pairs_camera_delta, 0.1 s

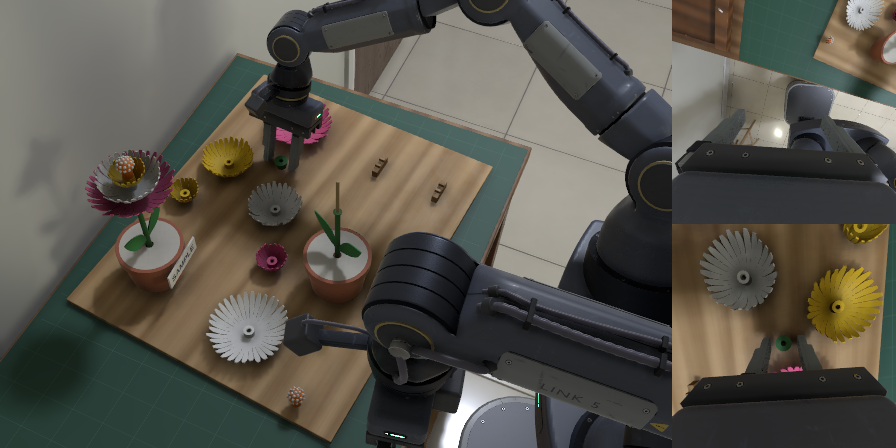R -92 -112 1400, -13 76 64, -88 -39 28, 38. L 59 183 762, 0 59 80, 23 -78 58, 110. Base. Camera 1087, 0 -59 -80

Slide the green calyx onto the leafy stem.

R: position x=+0 y=+0 z=+0 grip=-18 | L: position x=+0 y=+0 z=+0 | base forward=+0 left=+0 turn_left=+0.0
